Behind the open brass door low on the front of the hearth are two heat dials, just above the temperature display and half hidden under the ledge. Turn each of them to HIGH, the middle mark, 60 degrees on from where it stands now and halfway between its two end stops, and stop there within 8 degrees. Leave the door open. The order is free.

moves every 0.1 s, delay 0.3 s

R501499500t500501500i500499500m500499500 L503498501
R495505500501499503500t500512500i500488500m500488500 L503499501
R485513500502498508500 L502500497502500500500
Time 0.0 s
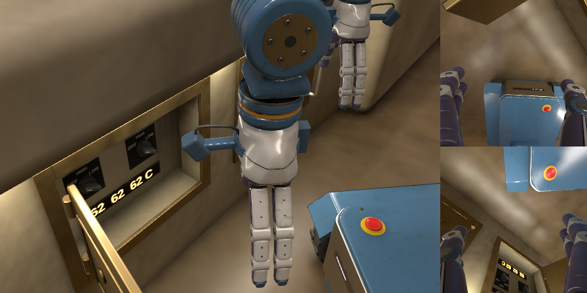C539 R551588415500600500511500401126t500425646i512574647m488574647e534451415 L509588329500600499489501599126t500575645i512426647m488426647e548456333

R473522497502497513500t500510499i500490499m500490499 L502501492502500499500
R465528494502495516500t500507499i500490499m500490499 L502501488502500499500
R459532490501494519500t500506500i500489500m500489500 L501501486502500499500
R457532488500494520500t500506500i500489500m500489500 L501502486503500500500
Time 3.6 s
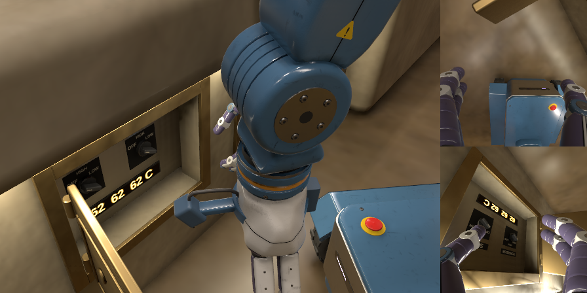C539 R500619403435576496524515404077t500452645i512546647m488546647e531494404 L509591313502600507488494599126t500575645i512426647m488426647e545458314

Re500504500 Le501515498
Re500504500 Le501516498
R501499500500500500500e500504500 Le501516498
R501499500e501505500 Le502517498
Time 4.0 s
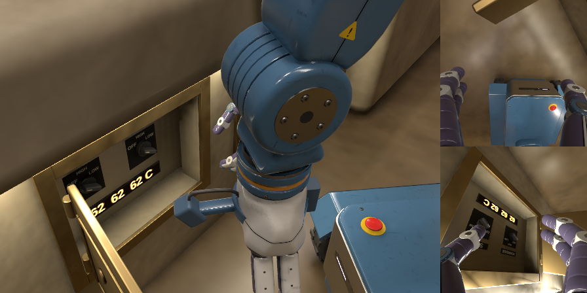C539 R500619403435576496524515404077t500452645i512546647m488546647e530494403 L509591313502600507488494599126t500575645i512426647m488426647e547459314

Re501504500 Le502517498
Re502505500 Le502517498
Re502505500 L501498501e502517498
Re503505500 Le502518498
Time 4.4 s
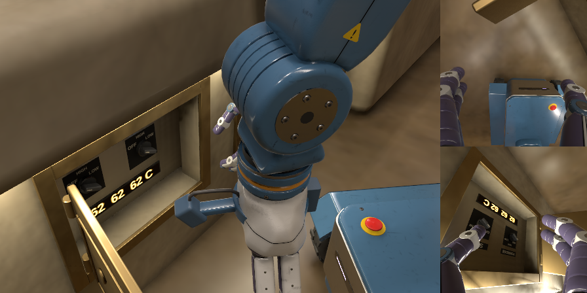C539 R500619403436576496524515404077t500452645i512546647m488546647e531494402 L509591313502600507488494599126t500575645i512426647m488426647e551461315

Re503505500 Le502519498
Re504505500 Le502519498
Re504505500 Le502519497
Re505505500 Le501520497
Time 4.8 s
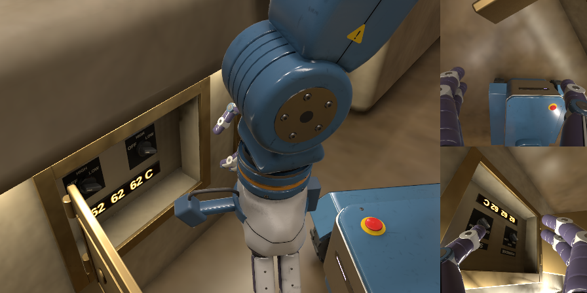C539 R500619403436576496524515404077t500452645i512546647m488546647e532494401 L509591313502600507488494599126t500575645i512426647m488426647e555463316

Re505505500 Le501520497
Re505506500 Le501520497
Re506505500 L501499500e501520497
Re506506501 Le500520497
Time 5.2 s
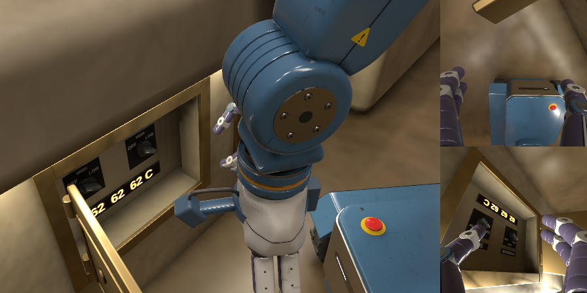C539 R500619403436576496524515404077t500452645i512546647m488546647e535493400 L509591313502600507488494599126t500575645i512426647m488426647e559466317

Re507506501 Le500521497
Re507506501 Le500521497
Re508507501 Le499522497
Re508507501 Le499521497
